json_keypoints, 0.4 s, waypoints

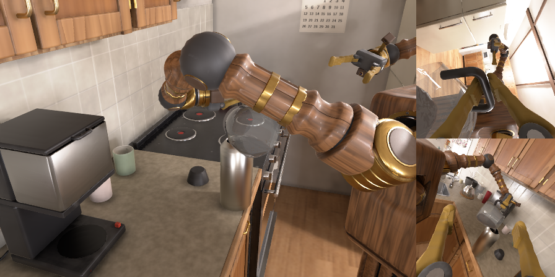R 385 -71 438, -18 98 -7, 95 19 25, 100. L 457 226 401, -14 -99 -3, 5 -4 100, 5. Camera -250 702 657, 81 -40 -43, -45 -89 -1
{"right": {"points": [406.3, -189.2, 446.7, 327.9, -82.8, 423.6, 442.0, -60.0, 453.3]}, "left": {"points": [474.3, 344.5, 405.0, 457.9, 225.3, 413.2, 456.8, 226.3, 388.5]}}

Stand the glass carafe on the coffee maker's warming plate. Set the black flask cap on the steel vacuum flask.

{"right": {"points": [405.8, -189.3, 446.8, 327.5, -82.8, 423.7, 441.6, -60.1, 453.4]}, "left": {"points": [478.1, 344.3, 406.0, 462.1, 225.1, 411.8, 460.6, 226.0, 391.9]}}
